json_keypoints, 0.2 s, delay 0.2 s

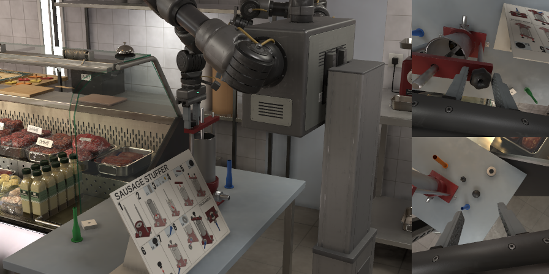R 553 -414 413, 24 29 -93, 77 -64 0, 60. L 443 -46 330, 0 0 -100, -2 100 0, 42. Base. Camera -587 1459 842, 52 -80 -29, -84 -54 0
{"right": {"points": [524.2, -449.1, 524.0, 522.5, -389.0, 412.8, 583.8, -439.9, 412.9]}, "left": {"points": [442.6, -45.7, 450.4, 442.0, -15.1, 330.3, 443.5, -76.6, 330.4]}, "base": [0.0, 0.0, 0.000]}

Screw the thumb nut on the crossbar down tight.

{"right": {"points": [524.6, -449.2, 523.9, 522.9, -389.1, 412.7, 584.2, -440.0, 412.7]}, "left": {"points": [442.6, -45.3, 450.7, 421.9, -22.6, 330.7, 463.5, -67.9, 330.7]}}
